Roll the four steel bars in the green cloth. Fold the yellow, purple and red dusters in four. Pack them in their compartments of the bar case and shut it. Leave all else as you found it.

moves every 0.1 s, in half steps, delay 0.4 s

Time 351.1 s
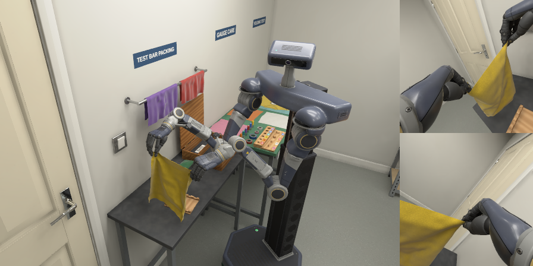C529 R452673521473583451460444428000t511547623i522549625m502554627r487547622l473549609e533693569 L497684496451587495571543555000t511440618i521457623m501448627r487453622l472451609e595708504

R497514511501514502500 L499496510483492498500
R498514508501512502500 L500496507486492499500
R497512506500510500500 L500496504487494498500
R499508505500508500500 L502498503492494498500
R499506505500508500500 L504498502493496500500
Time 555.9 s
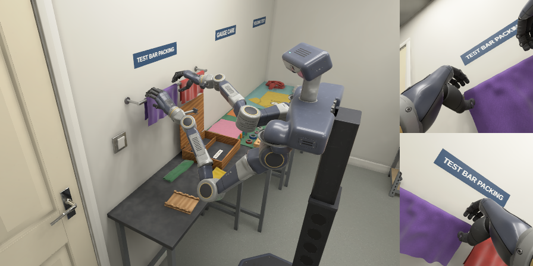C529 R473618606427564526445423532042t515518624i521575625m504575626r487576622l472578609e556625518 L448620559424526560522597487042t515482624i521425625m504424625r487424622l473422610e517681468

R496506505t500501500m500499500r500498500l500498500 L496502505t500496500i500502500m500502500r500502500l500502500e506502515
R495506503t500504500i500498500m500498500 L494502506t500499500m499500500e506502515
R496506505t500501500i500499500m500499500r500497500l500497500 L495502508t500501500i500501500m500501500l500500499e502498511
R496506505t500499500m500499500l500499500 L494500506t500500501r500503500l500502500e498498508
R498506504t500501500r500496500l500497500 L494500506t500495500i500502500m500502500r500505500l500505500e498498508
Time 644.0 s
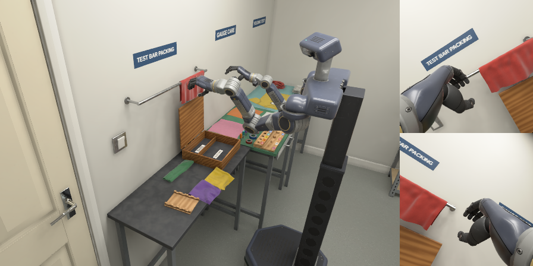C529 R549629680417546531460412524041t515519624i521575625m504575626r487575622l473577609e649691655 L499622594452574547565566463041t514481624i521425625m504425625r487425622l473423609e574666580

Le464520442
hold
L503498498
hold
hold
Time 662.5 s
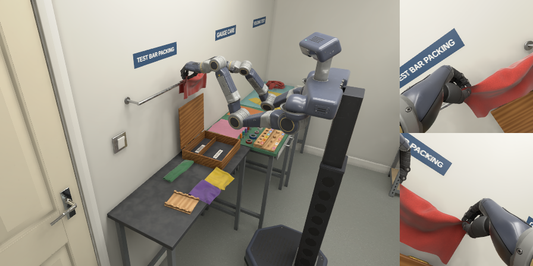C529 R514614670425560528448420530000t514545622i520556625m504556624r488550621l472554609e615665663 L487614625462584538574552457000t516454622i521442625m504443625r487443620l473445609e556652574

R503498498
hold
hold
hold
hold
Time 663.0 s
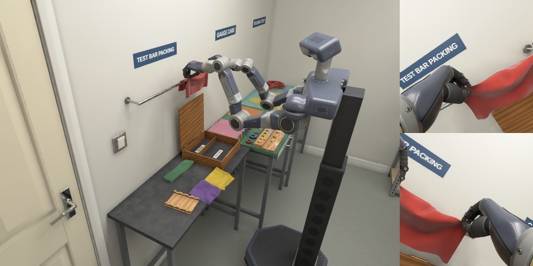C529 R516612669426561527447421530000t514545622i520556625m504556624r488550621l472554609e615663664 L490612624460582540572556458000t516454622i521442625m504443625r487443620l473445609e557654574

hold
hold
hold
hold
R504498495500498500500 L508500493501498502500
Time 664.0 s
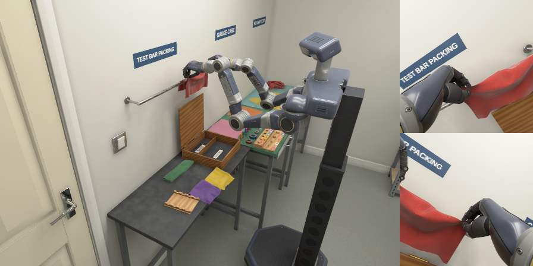C529 R516612669425561527446421530000t514545622i520556625m504556624r488550621l472554609e615663664 L490612623459582540572556459000t516454622i521442625m504443625r487443620l473445609e557654574

R520498486499490503500 L533502478503490510500
R517498485500490500500 L533500478503492510500
R515498486500490500500 L532500479506492510500
R515498486501490502500 L532500479506490510500
R515500486500490500500 L532500479503490510500
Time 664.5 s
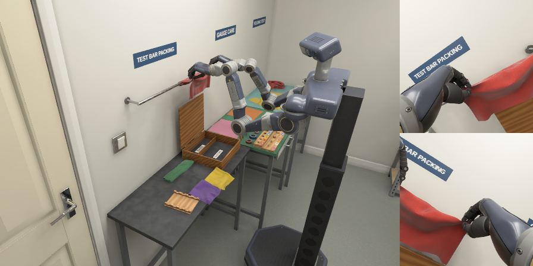C529 R521612667423560521445421526000t514545622i520556625m504556624r488550621l472554609e618665665 L497612619450577540570563466000t516454622i521442625m504443625r487443620l473445609e561662573

R513500487500490500500 L532500479502490508500
R513502487500490500500 L530502480501490506500
R512506486500490500500 L530506480501490506500
R511510487499490498500 L529508478503490505500
R511510487499492498500 L529512478502490503500
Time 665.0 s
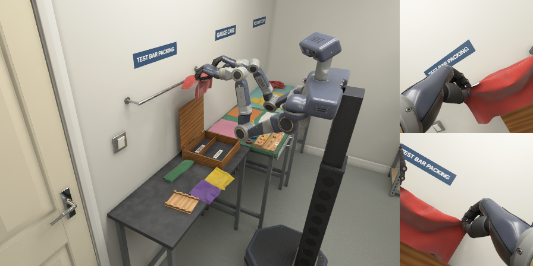C529 R525612663421560513443420520000t514545622i520556625m504556624r488550621l472554609e622667666 L506612613438569538566571476000t516454622i521442625m504443625r487443620l473445609e566670571

R510512485500492500500 L528514481500490504500
R509516483500490500500 L528516481500490504500
R507518484500490500500 L528518481500490504500
R508516486500490500500 L527520479500490504500
R506516487499492498500 L526520480500492504500
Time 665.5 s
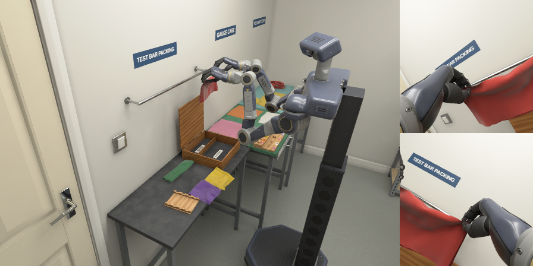C529 R528614660420560506441421516000t514545622i520556625m504556624r488550621l472554609e625670667 L513614608432565533564575483000t516454622i521442625m504443625r487443620l473445609e571676569

R505516488500492500500 L522518482502492503500
R503514489502494499500 L518514487502492503500
R502510492502496499500e511502503 L513510490
R501504495500498500500 L508506493
hold
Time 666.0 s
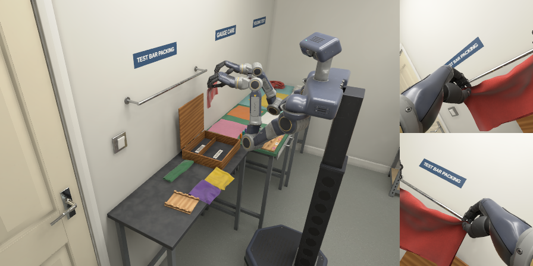C529 R529619656421561500440421511000t514545622i520556625m504556624r488550621l472554609e628673666 L519619604427562527562578489000t516454622i521442625m504443625r487443620l473445609e575682566

hold
hold
hold
hold
hold
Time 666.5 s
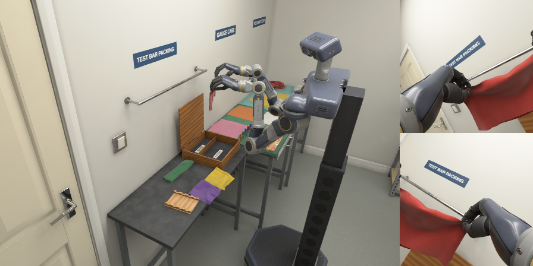C529 R529621655421561497439421509000t514545622i520556625m504556624r488550621l472554609e630674666 L522621602425561525561579491000t516454622i521442625m504443625r487443620l473445609e578685564

hold
hold
hold
hold
hold
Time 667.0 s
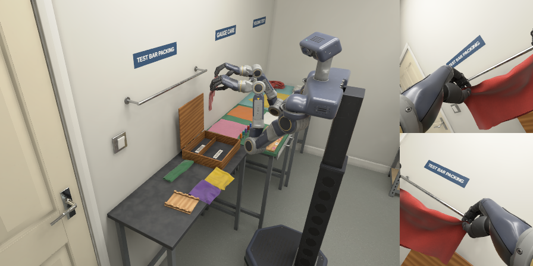C529 R529621655421561497439421509000t514545622i520556625m504556624r488550621l472554609e630674666 L522622602425561525561579491000t516454622i521442625m504443625r487443620l473445609e578685564

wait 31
Ri500490497
hold
hold
hold
hold
hold
B501500502
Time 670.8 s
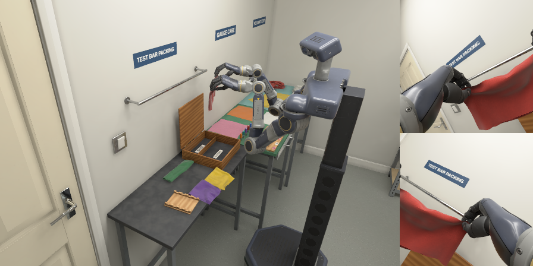C529 R529621655421561497439421509000t514545622i521556625m504556624r488550621l472554609e630674666 L522621602425561525561579491000t516454622i521442625m504443625r487443620l473445609e578685564

B503502507
B506504516
L498500497500498500500 B509506525
B512509534
L497500495500500500500 B515511542
B517513549
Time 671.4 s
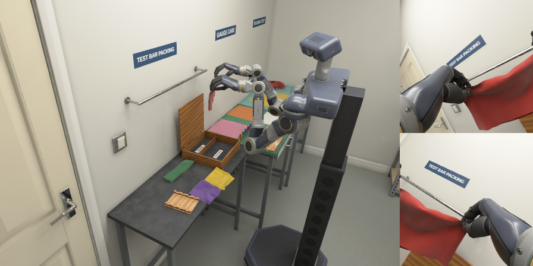C529 R528621654421561496439421509000t514544622i521556625m504556624r488550621l472554609e628674666 L521621601425561525561579492000t516454622i521442625m504443625r487443620l473445609e577685563

B520515556
B522517562
Lm500504498 B524518568
B525519573
B526521576
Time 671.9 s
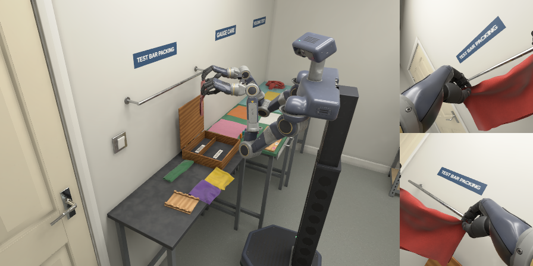C529 R507621635422561485439421500000t514544622i521556625m504556624r488550621l472554609e605674660 L508621582422561513562579500000t516454622i521442625m504443625r487443620l473445609e569685552

R504498495 B527522579
B528522581
B528522581
B528522581
B528522580
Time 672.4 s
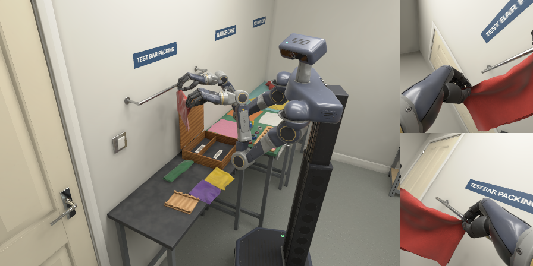C529 R476622592428561466441421484000t514544622i521556625m504556624r488550621l472554609e564674642 L490622541421561492559579516000t516454622i521442625m503443624r487443620l473445609e557685528

B527521578
B525520574
B524519570
B523517564
B521515559
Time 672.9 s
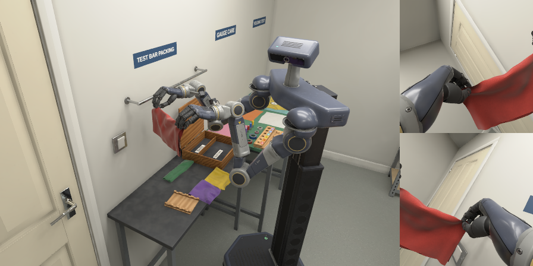C529 R455621533442561446448421467000t514545622i521556625m504556624r488550621l472554609e524674608 L484621488427561469552579534000t516454622i521442625m503444624r487443620l473445609e551685497

B518514552
B515512545
B513510537
B510507529
B507505520
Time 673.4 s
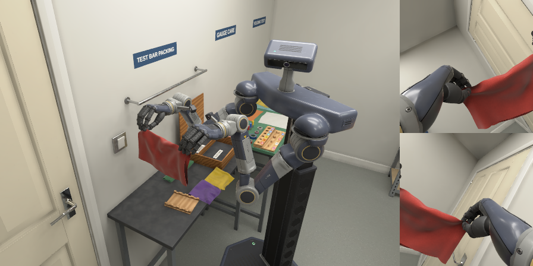C529 R452621481458561433458421455000t514545622i521556625m504556624r488550621l472554609e499674570 L492621445437561451541579546000t516454622i521442625m503444624r487443620l473445609e554685470

B504502511
hold
hold
hold
hold
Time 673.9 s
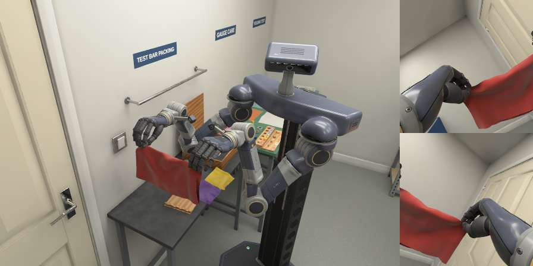C529 R456621454467561428465421449000t514545622i521556625m504556624r488550621l472554609e491674550 L500622424444561444535579551000t516454622i521442625m503444624r487443620l473445609e559685458

hold
hold
hold
hold
hold
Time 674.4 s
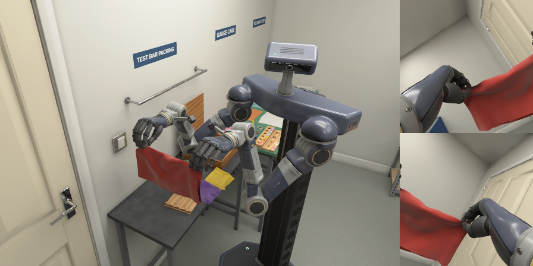C529 R456621454468561427465421450000t514545622i521556625m504556624r488550621l472554609e491674549 L500621424445561443535579551000t516454622i521442625m503444624r487443620l473445609e559685457

hold
hold
hold
hold
R497512506 L497512506
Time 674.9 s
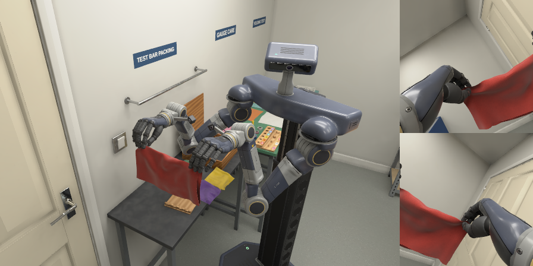C529 R456621454468561428465421449000t514545622i521556625m504556624r488550621l472554609e491674549 L500621424445561443535579551000t516454622i521442625m503444624r487443620l473445609e559685457

R488528512502500499500 L489528513502500499500
R481542518503498498500 L482542520503500498500
R474552522503498498500 L476552523503498498500
R470562524503498498500 L471564526503498498500
R469570525505498497500 L470570527503498498500
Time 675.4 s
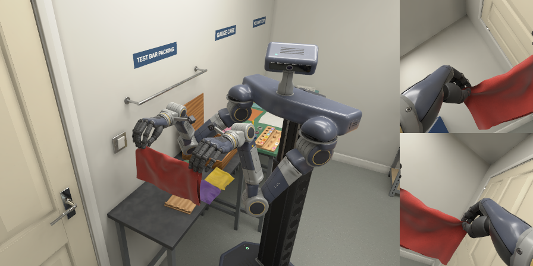C529 R455622454468561428465421449000t514545622i521556625m504556624r488550621l472554609e491675549 L500622424445561443534579551000t516454622i521442625m503444624r487443620l473445609e560686457

R469572525 L471572526503498498500
R469572523503500498500 L473572525505500497500
R471574522505498497500 L473572525505500497500
R473574521505498497500e521516520 L475574524505498497500
R473574521505498497500 L475576521505498497500
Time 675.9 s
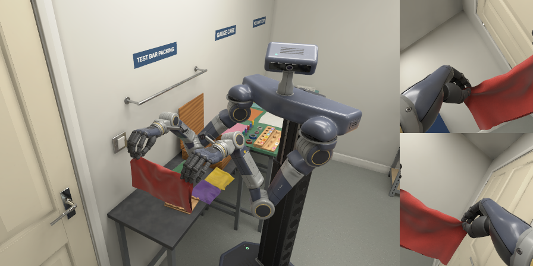C529 R448638460470564429464424446000t514545622i521556625m504556624r488550621l472554609e498683556 L492638430447564445535576554000t516454622i521442625m503444624r487443620l473445609e568693461

R474574520505498497500 L475574521
R475574517505498497500 L477574520503500498500
R476574514 L479576519505498497500
R478576513506498499500 L480576517507498496500
R479576515507498496500 L480576517507498496500
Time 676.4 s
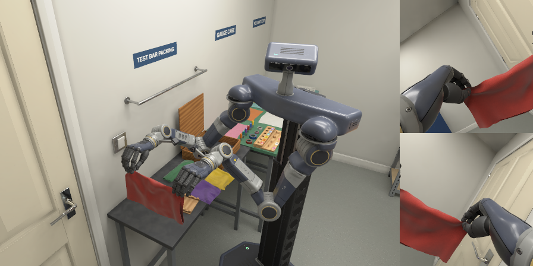C529 R439659466473567431463427443000t514545622i521556625m504556624r488550621l472554609e505689561 L484659437449568447537573558000t516454622i521442625m503444624r487443620l473445609e576697463

R478576513507498496500 L482578517505498497500
R479578512507498496500 L482578517505498497500
R481578511507498496500e502500499 L483578515507498496500
R483578510505500497500e499498498 L482578513507498496500
R483580510506500499500 L485580514507500496500
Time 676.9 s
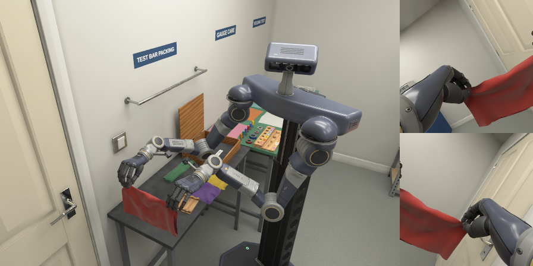C529 R432680470476571434462431439000t514545622i521556625m504556624r488550621l472554609e510692562 L478680442452572449538569562000t516454622i521442625m503444624r487443620l473445609e580699464

R486580508508498498500 L488580512507500496500
R491580505507498496500 L493580509507498496500
R493578504505498497500 L494578506506498499500
R497574502505500497500 L497572506506500499500
R498564504 L499566505505500497500
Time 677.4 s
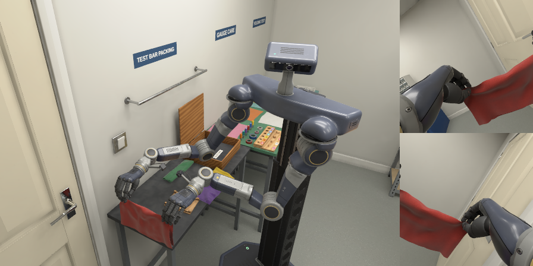C529 R425705474480576439461436434000t514545622i521556625m504556624r488550621l472554609e511692560 L472705447456576453540564566000t516454622i521442625m503444624r487443620l473445609e579699465

R502552503503500498500 L502552503
R504538502 L503538501502500499500
R501518502503500501500 L503520501
L503506501
hold
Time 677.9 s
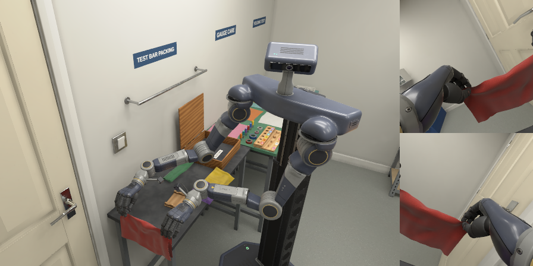C529 R423723475482579442460440431000t514545622i521556625m504556624r488550621l472554609e510692557 L470723448458579456540560570000t516454622i521442625m503444624r487443620l473445609e578698466

hold
hold
hold
hold
R503498498 L501496497
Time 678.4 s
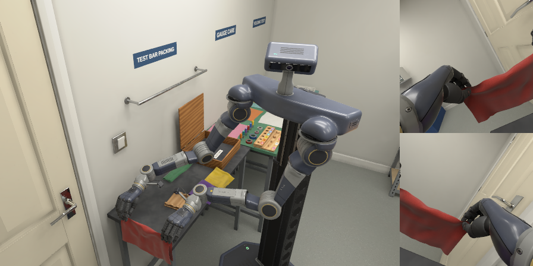C529 R423729476483580443460441430000t514545622i521556625m504556624r488550621l472554609e510692555 L470729449459580456540559570000t516454622i521442625m503444624r487443620l473445609e578698466

hold
hold
hold
hold
hold
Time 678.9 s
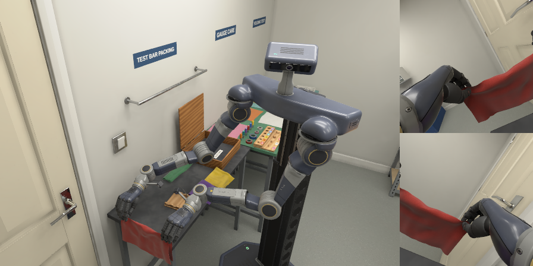C529 R423729476483580443460441430000t514545622i521556625m504556624r488550621l472554609e510692555 L470729449459580456540559570000t516454622i521442625m503444624r487443620l473445609e578698466

hold
hold
hold
hold
hold
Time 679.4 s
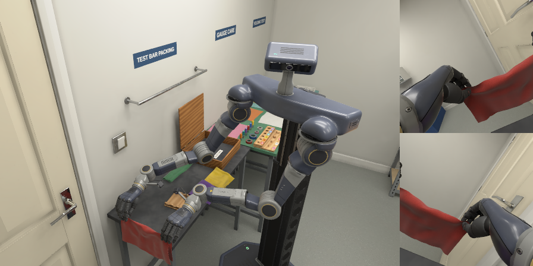C529 R423729476483580443460441430000t514545622i521556625m504556624r488550621l472554609e510692555 L470729449459580456540559570000t516454622i521442625m503444624r487443620l473445609e578698466

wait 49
R503504501 L504506500
R503512501 L504516500
R504520502 L504524502
R505526504 L503526505
R506530506 L506528506
R509530507 L507530508
R509528511498500501500 L508530509
R511528515 L510528513
R513526518 L515528517
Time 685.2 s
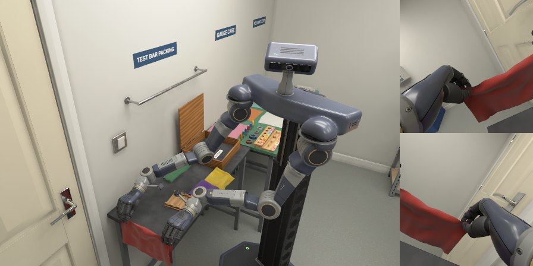C529 R423734476483580443459441430000t514545622i521556625m504556624r488550621l472554609e510692554 L470734449459580456540559570000t516454622i521442625m503444624r487443620l473445609e577698466

R518524522498500501500 L518526522
R518520527 L520520526498500501500
R519514528e512506516 L519516528
R519510528498500501500e513508518 L519514528498500501500
R519508528 L519508528498500501500
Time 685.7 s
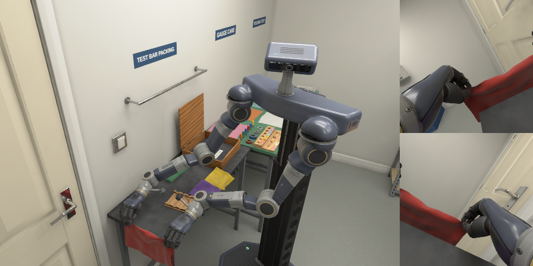C529 R425742480482580442460441430000t514545622i521556625m504556624r488550621l472554609e511693553 L472742452458580456540559570000t516454622i521442625m503444624r487443620l473445609e576697467

R522506529497500502500 L520506530498500501500
R523504531 L522506529498500501500
R521504532498498501500 L523504531498500501500
R521502532498498501500 L521504532497500502500
R520502530498500501500 L521504532
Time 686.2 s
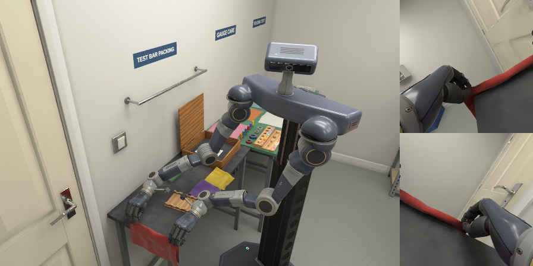C529 R430746487482579441460439432000t514545622i521556625m504556624r488550621l472554609e515696557 L477746460458579455540561569000t516454622i521442625m503444624r487443620l473445609e577697470

R520502530498500501500 L520502530
R521502532 L520502530
R521500532 L520500530498500501500
R522500529498500501500 L521500532
R520500530 L521500532
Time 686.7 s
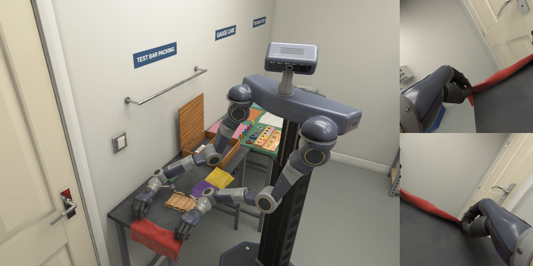C529 R435748496481577439461437433000t514545622i521556625m504556624r488550621l472554609e522698560 L482748469456577453539563567000t516454622i521442625m503444624r487443620l473445609e578697473

R520502530 L520500530
R520502530 L520502530498500501500
R520502530498500501500 L520502530
R520500530497500502500 L520502530
R519500528497500502500 L519502528498500501500
